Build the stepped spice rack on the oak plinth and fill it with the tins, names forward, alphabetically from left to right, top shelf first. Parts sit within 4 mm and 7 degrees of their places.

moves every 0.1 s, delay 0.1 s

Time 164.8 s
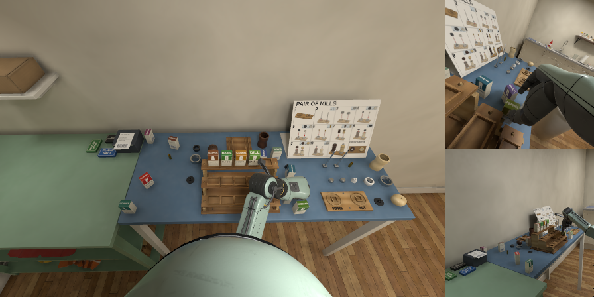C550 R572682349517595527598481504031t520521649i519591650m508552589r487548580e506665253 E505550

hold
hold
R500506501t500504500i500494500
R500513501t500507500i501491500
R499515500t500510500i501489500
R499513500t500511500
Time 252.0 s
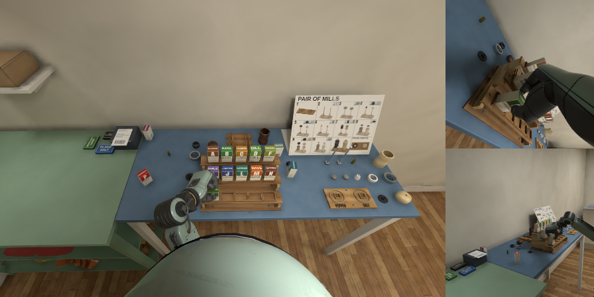C550 R492671342549585517500481598013t520533648i521577649m509554576r486552568e508665238 E505550

Rt500505499i500496499
Rt500499500i500501500
hold
Rt500499500
Rt500499500i500501500
Rt500497500i499503500
Rt500493500i499508500m500499504r500498503
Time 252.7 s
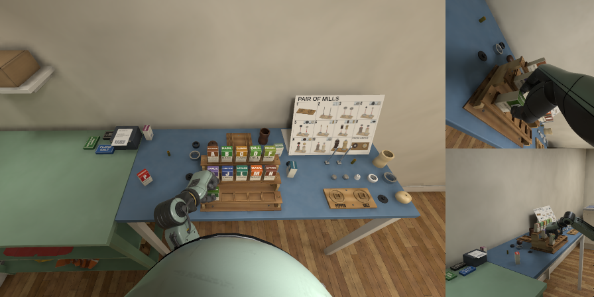C550 R492671342549585517500481598017t520531648i520580650m509554576r486552568e508665238 E505550

Rt500491500i499510500m500499507r501497507
Rm499500507r501497508
Rm499500507r500499507
Rm500499506r500500505
Rm500500503
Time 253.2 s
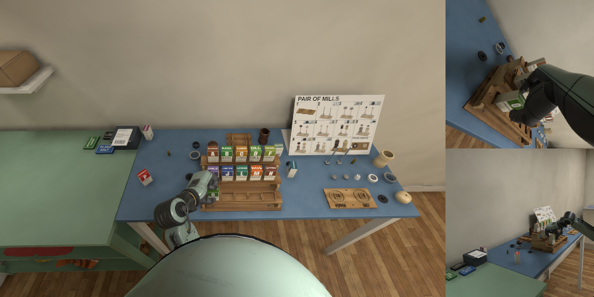C550 R492671342549585517500481598031t520522648i519590650m508554584r487549576e508665238 E505550

Rm500500502r500500502
R500499500m500500502
hold
hold
R500499499
R500496499
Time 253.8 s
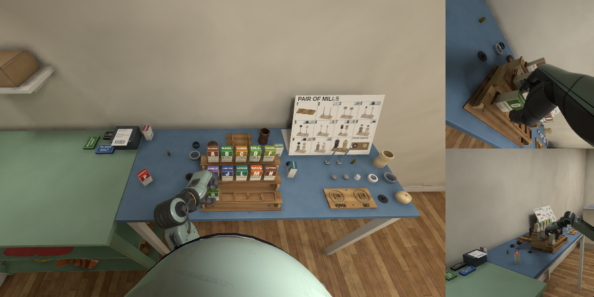C550 R492670342549585517500481598031t520521648i519590650m508553589r486549579e508665238 E505550

R500485498
R500472497
R500465498
R499464499
R493473498499499500500
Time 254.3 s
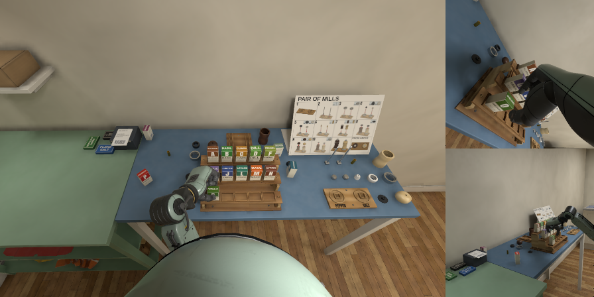C550 R492658341549585517500481598031t520521648i519590650m508553589r486549579e503665246 E505550

R484485497499497501500
R470495495499494504500
R458501494499490507500
R452503496498488509500
R451503501498488511500
